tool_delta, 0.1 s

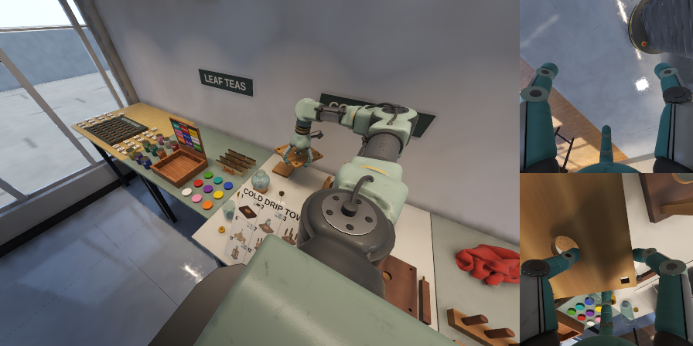R 173 508 628, 0 100 3, -25 3 -97, 79, tips 0 -49 146, 41 24 146, -40 24 147. L -356 323 -495, 0 100 0, 55 0 84, 142, tips 0 82 147, 71 -41 147, -71 -41 147. Base. Head -57 43. Camera 697, 0 69 73, 100 0 0

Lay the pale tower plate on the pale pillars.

R546530451499502553485t500521496i475484493m525486493 L500500500 B500500500
